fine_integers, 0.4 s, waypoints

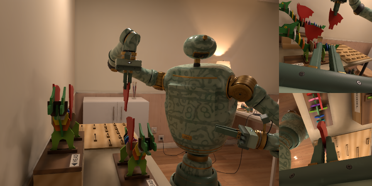R 499 -133 342, 2 -2 -100, 81 -58 3, 6. L 388 245 214, 40 -90 16, -92 -40 1, 17. Base. Camera 1151 506 428, -75 -65 -12, -66 75 4
49856,-13310,34249,27653,14279,197,564,38754,24506,21377,13643,-8840,15965,1659,0,0,0

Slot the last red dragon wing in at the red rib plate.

52432,-4368,31693,27539,14273,321,0,38754,24573,21330,13645,-8838,15965,1659,-4,-2,1
